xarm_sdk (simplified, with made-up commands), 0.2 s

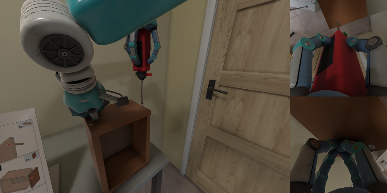R 458 93 250, 58 10 -81, -38 91 -16, 7, tips 0 -10 122, 3 0 121, 0 10 120, -8 0 122. L 489 -53 395, 2 0 -100, 57 82 1, 35, tips 0 24 122, 24 0 123, 0 -24 122, -24 0 122. Base. Head -9 19. Camera 166 -14 395, 93 -14 -33, -15 -99 0
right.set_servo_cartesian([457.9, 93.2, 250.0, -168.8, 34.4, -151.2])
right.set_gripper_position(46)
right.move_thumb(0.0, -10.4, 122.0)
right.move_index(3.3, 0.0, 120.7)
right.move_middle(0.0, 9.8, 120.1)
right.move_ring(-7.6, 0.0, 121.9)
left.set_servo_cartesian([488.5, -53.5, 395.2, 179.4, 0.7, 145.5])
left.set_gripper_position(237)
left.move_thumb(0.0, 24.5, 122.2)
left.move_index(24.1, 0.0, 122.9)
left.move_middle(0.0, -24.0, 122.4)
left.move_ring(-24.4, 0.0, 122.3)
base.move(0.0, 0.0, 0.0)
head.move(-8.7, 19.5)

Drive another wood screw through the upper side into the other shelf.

right.set_servo_cartesian([458.3, 92.8, 246.1, -169.0, 34.0, -151.2])
right.set_gripper_position(31)
right.move_thumb(0.0, -9.2, 121.5)
right.move_index(3.4, 0.0, 120.7)
right.move_middle(0.0, 9.3, 120.0)
right.move_ring(-5.8, 0.0, 121.3)
left.set_servo_cartesian([490.1, -53.5, 380.2, 179.4, 0.1, 145.2])
left.set_gripper_position(136)
left.move_thumb(0.0, -2.6, 106.5)
left.move_index(-14.9, 2.0, 96.0)
left.move_middle(-1.0, 13.0, 97.5)
left.move_ring(12.5, 2.0, 97.4)
